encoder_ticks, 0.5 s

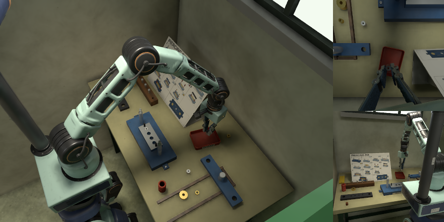R joints -8 45 -19 90 18 47 -33, 579 -49 108, 1 0 -100, -26 97 0, 16. Torso joints 415. Base. Camera 91 -506 1099, 30 52 -80, 88 -48 2
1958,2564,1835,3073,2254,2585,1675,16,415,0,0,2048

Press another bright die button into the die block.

1855,2420,1833,3326,2238,2477,1738,0,415,0,0,2048
